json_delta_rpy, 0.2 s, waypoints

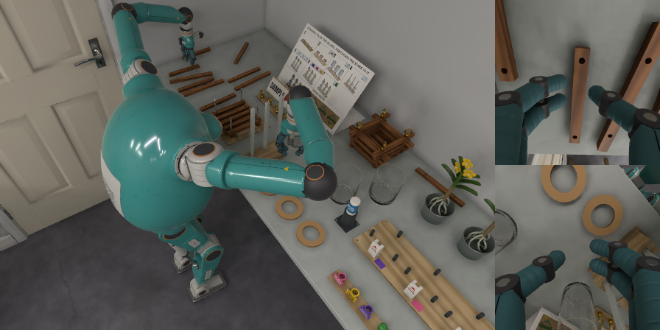R 351 -234 204, -1 -1 -100, -70 71 0, 25, tips 0 -22 146, 12 21 147, -12 20 146. L 375 603 50, -1 1 -100, -3 -100 -1, 22, tips 0 20 145, 12 -19 146, -12 -19 146. Base. Camera -240 -866 1178, 34 53 -78, 84 -54 1

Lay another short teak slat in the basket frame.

{"right": {"position": {"x": -0.6, "y": 0.6, "z": -0.1}, "rotation": {"roll": 0.0, "pitch": -0.7, "yaw": -0.4}, "thumb": {"thumb_x": 0.0, "thumb_y": 0.6, "thumb_z": 0.0}, "index": {"index_x": 0.0, "index_y": -0.4, "index_z": -0.1}, "middle": {"middle_x": 0.0, "middle_y": 0.1, "middle_z": -0.1}}, "left": {"position": {"x": -6.9, "y": -1.5, "z": -10.0}, "rotation": {"roll": 0.1, "pitch": 0.0, "yaw": 0.0}, "grip": 0.21, "thumb": {"thumb_x": 0.0, "thumb_y": 2.0, "thumb_z": 0.0}, "index": {"index_x": 0.0, "index_y": -2.0, "index_z": 0.0}, "middle": {"middle_x": 0.0, "middle_y": -2.0, "middle_z": 0.0}}, "base": {"forward": 0.0, "left": 0.2, "turn_left": 0.0}}
